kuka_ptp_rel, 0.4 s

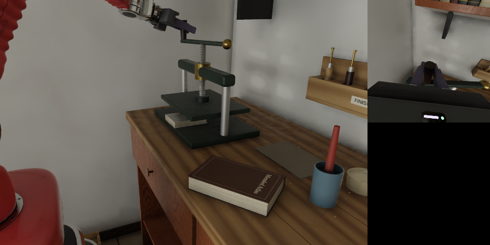R joints -44 29 83 -89 25 -82, 711 501 366, 90 28 -34, 30 -96 0, 27. Camera 220 -594 429, 36 86 -35, 92 -39 -1

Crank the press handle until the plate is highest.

PTP_REL {A1 0.38, A2 -11.79, A3 17.08, A4 -9.99, A5 2.01, A6 11.83}
GRIP(22.2)
